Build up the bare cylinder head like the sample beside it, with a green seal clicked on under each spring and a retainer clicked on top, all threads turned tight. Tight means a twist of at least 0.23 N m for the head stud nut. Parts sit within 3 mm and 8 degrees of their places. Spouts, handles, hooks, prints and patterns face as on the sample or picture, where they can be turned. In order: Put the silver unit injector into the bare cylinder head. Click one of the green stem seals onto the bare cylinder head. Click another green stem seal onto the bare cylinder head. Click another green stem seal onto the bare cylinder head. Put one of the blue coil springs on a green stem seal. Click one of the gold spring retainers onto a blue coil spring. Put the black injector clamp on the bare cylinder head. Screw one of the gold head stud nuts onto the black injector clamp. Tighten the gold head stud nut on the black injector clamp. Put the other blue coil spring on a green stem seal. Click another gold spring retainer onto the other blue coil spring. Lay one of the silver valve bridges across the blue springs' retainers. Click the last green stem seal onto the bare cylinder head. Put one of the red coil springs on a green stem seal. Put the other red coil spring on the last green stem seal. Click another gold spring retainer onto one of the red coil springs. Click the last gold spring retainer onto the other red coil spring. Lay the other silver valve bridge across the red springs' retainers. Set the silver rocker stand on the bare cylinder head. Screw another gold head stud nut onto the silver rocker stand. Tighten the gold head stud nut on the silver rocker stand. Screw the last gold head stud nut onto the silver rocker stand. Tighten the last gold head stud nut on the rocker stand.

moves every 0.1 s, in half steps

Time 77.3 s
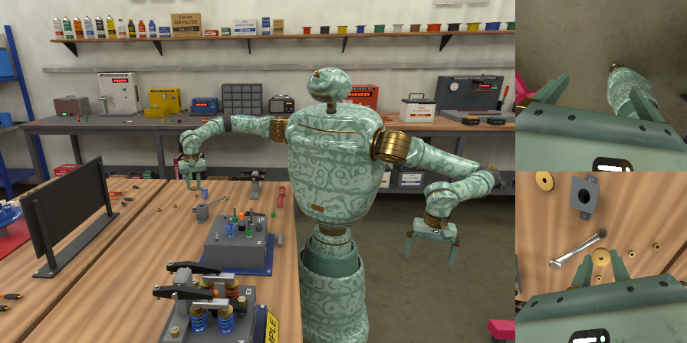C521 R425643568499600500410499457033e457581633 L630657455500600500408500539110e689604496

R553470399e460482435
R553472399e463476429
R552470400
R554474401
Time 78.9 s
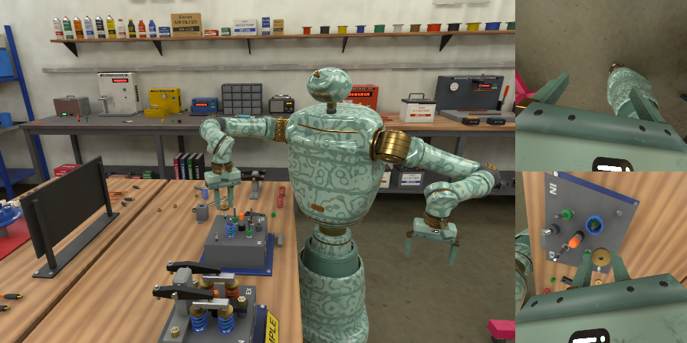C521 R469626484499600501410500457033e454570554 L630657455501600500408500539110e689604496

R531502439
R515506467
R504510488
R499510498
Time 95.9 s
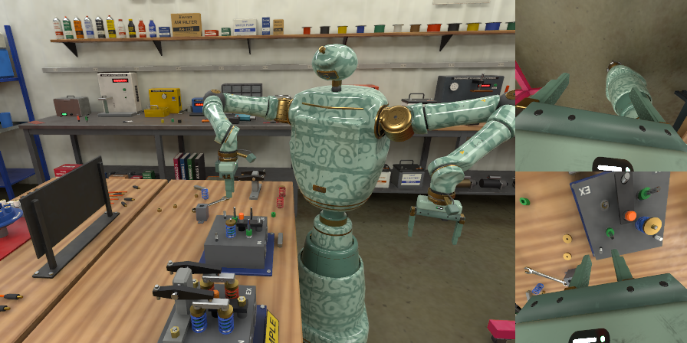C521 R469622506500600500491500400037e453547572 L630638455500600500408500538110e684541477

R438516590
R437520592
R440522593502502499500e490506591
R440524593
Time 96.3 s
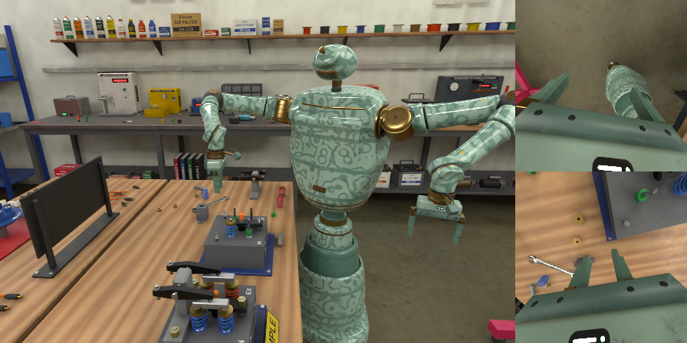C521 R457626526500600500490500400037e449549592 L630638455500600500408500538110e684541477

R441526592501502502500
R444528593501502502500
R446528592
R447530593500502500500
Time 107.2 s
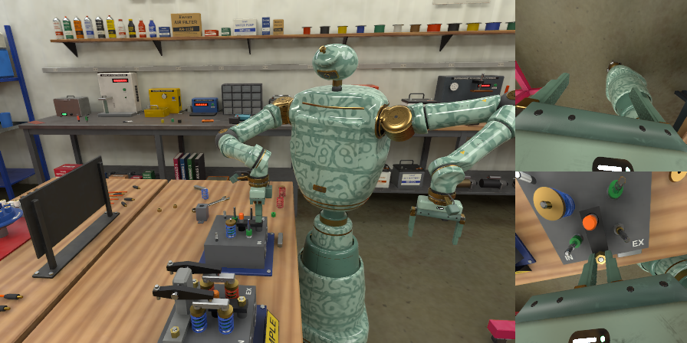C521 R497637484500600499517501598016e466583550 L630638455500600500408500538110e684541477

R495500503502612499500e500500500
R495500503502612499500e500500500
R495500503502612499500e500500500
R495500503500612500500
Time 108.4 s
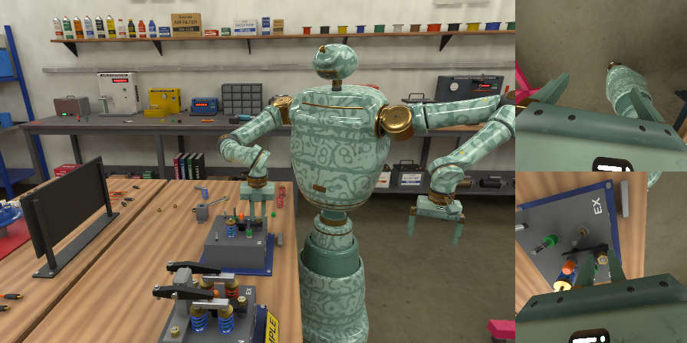C521 R496637484499600499600501494024e467588551 L630638455500600500408500538110e684541477

R500498500501452502500
R500498500501406502500
R500498500500386500500
R501500502500386500500
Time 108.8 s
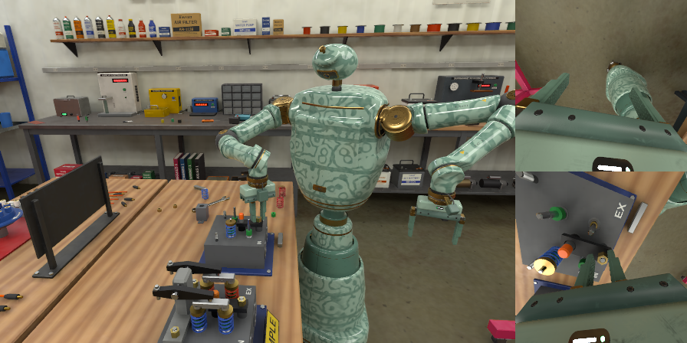C521 R496637484499600500584501554024e466584550 L630638455500600500408500538110e684541477

R501498502500386500500
R501498502500384500500
R502498499500384500500
R503500501500384500500
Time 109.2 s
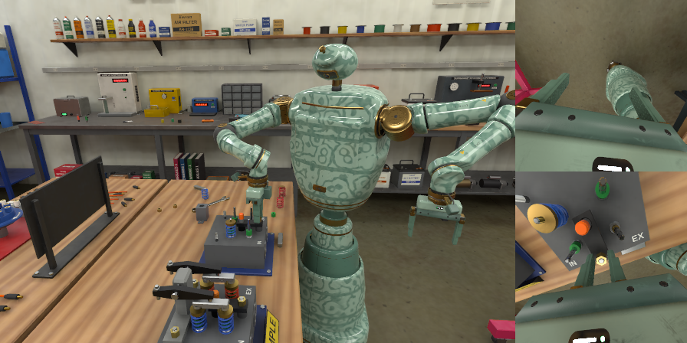C521 R496637484499600500516500599024e464577550 L630638455500600500408500538110e684541477

R501500502498384501500
R500498500498386501500
R500498500500386500500
R502498499500384500500
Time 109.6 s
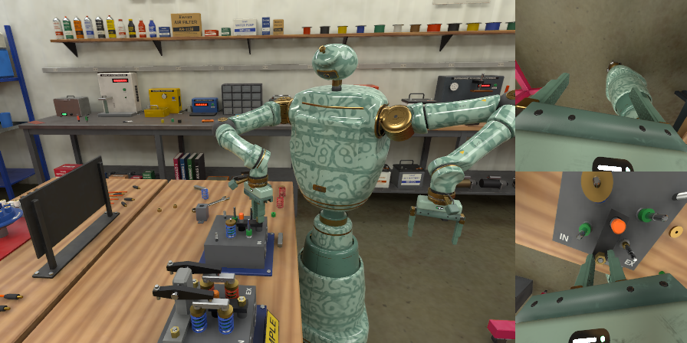C521 R496637484499600500438499579024e464571549 L630638455500600500408500538110e684541477

R500500500498384501500
R501498502498384501500
R501498502500384500500
R500498500500386500500
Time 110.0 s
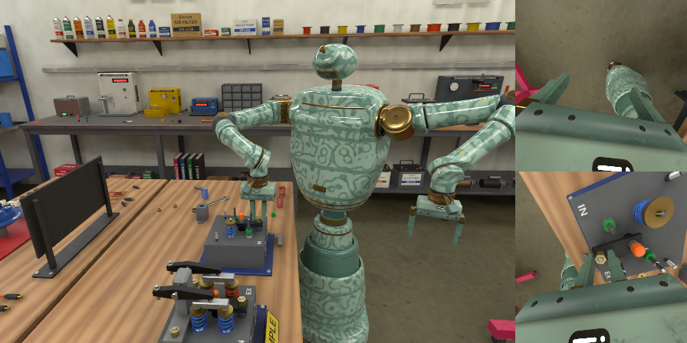C521 R496637484499600500400499507024e464566548 L630638455500600500408500538110e684541477

R500500500498386501500
R501500502498384501500
R501498502500384500500
R503498501500384500500
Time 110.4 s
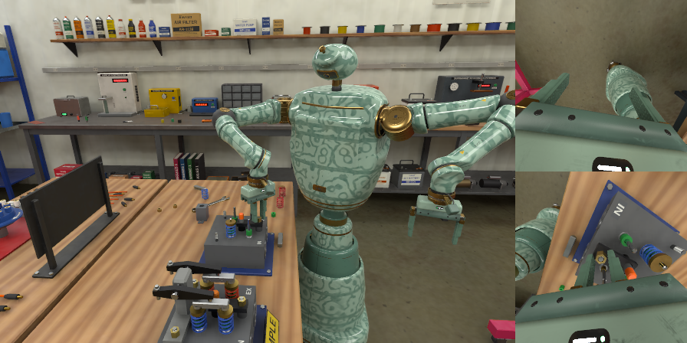C521 R496637485499600500421499439024e464562547 L630638455500600500408500538110e684541477

R502498499500384500500
R500500500498386501500
R498500501498384501500
R501500502500388500500
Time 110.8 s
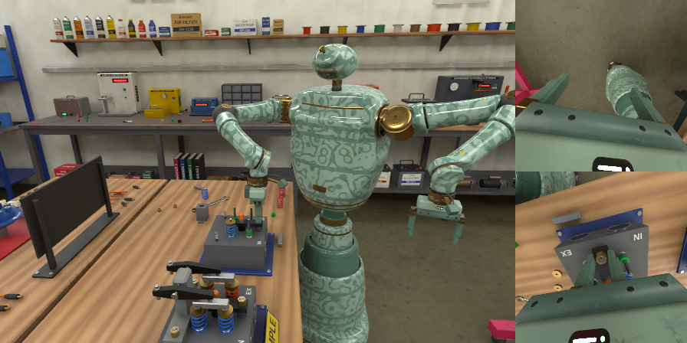C521 R496637485499600500502500400024e465558546 L630638455500600500408500538110e684541477

R500498500501404502500
R500498500501424502500
R501500502500456500500
hold
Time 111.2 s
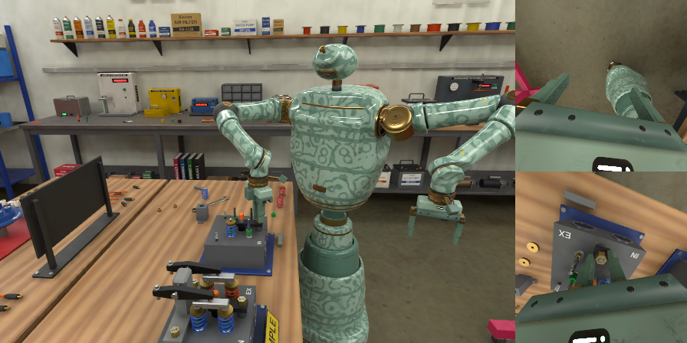C521 R496637484499600500546500411024e466556545 L630638455500600500408500538110e684541477

hold
R500498500500502500486
hold
R500498500500500500500
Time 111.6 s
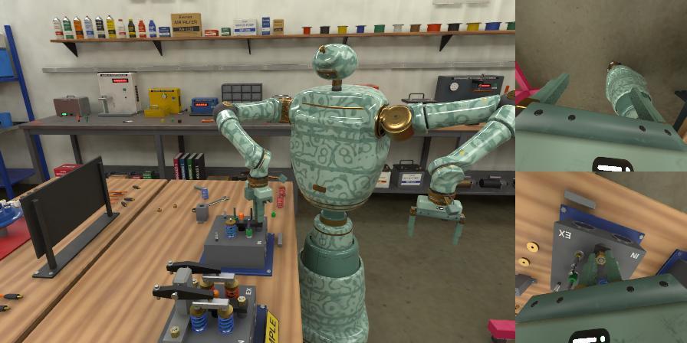C521 R496637484499600500545500411016e466556545 L630638455500600500408500538110e684541477

hold
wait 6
R499498503500546500500
R499498503500592500500
R499498503500614500500e493520507
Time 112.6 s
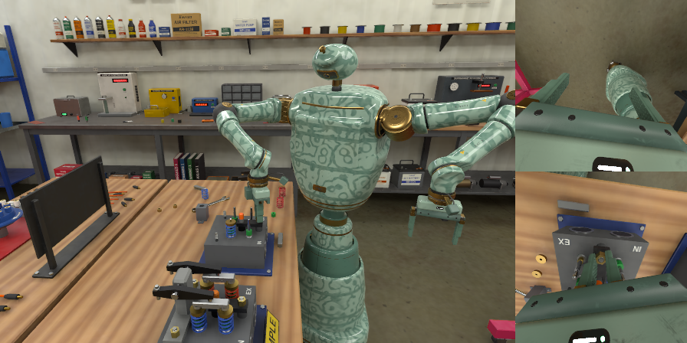C521 R496637484499600500516500401016e465557545 L630638455500600500408500538110e684541477

R499498503500614500500
R499498503500614500500
R499498503500614500500
R499498503500614500500
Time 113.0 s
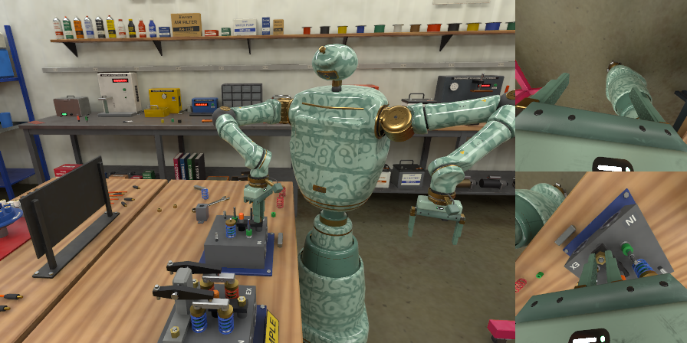C521 R496637484499600500439499421016e465561546 L630638455500600500408500538110e684541477

R499498503501614497500
R499498503501614497500
R499498503500614500500
R498498504500616500500
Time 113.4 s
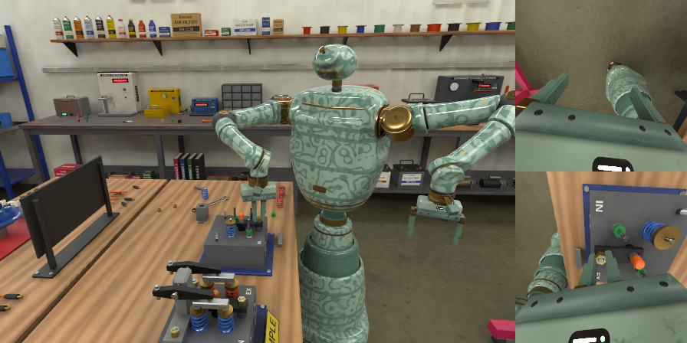C521 R496637484499600500400499491016e464565547 L630638455500600500408500538110e684541477

R498498504502614499500
R498498504502614499500
R498498504500614500500e500530507
R498498504500616500500
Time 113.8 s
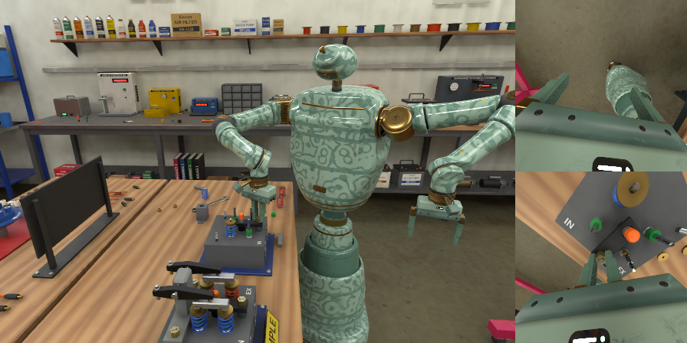C521 R497637484499600500426499567016e464570548 L630638455500600500408500538110e684541477

R498498504499614498500
R498498504499614498500
R498498504502614499500
R497498502502616499500
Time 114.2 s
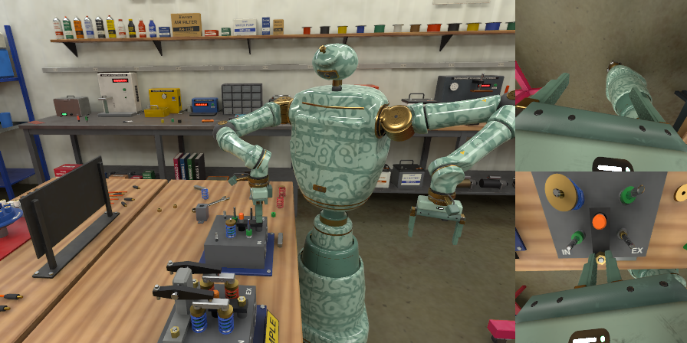C521 R497637484499600500498500600016e464575549 L630638455500600500408500538110e684541477

R497498502502616499500
R497498502500614500500
R495498503500614500500
R495498503500614500500
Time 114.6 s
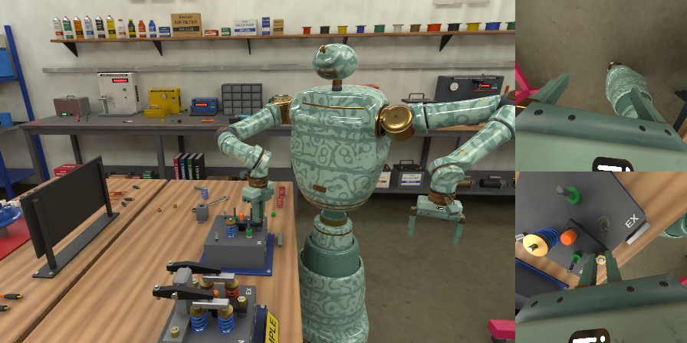C521 R497637484499600500572501569016e465581550 L630638455500600500408500538110e684541477

R495498503500612500500
R495498503500598500500
R495498503500576500510
R495498503500544500508
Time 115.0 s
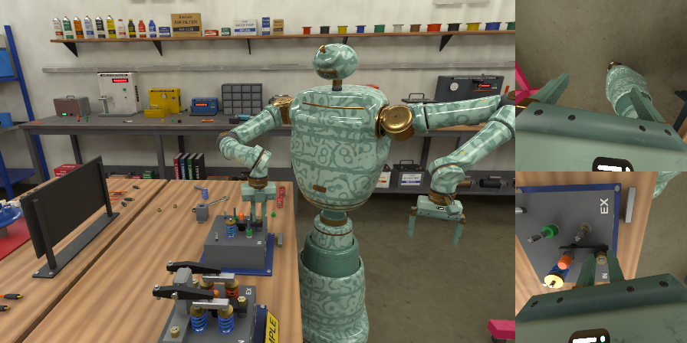C521 R496637484499600500600501507026e467586551 L630638455500600500408500538110e684541477

hold
hold
hold
hold
hold
